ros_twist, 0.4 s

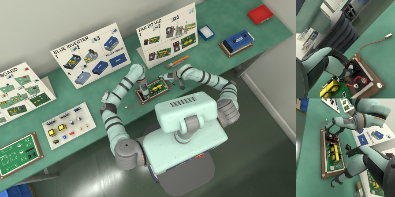R 393 -133 86, 0 0 -100, 65 76 0, 81, tips 13 -10 103, 18 89 104, 3 90 105. L 386 27 40, 0 1 -100, 100 9 0, 19, tips 13 -24 104, 17 -55 105, 3 -56 105. Base. Camera 3 156 1177, 29 -12 -95, -40 -91 -1

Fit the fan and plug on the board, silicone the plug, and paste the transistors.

right_twist: {linear: {x: -0.001, y: 0.000, z: 0.000}, angular: {x: 0.00, y: 0.00, z: 0.00}}
right_gripper: {position: 0.081}
right_thumb: {thumb_x: 0.000, thumb_y: 0.000, thumb_z: 0.000}
right_index: {index_x: 0.000, index_y: 0.000, index_z: 0.000}
right_middle: {middle_x: 0.000, middle_y: 0.000, middle_z: 0.000}
left_twist: {linear: {x: 0.002, y: 0.000, z: -0.021}, angular: {x: 0.00, y: 0.00, z: 0.00}}
left_gripper: {position: 0.021}
left_thumb: {thumb_x: 0.000, thumb_y: 0.000, thumb_z: 0.000}
left_index: {index_x: 0.000, index_y: 0.000, index_z: 0.000}
left_middle: {middle_x: 0.000, middle_y: 0.000, middle_z: 0.000}
cmd_vel: {linear: {x: 0.000, y: 0.000}, angular: {z: 0.000}}
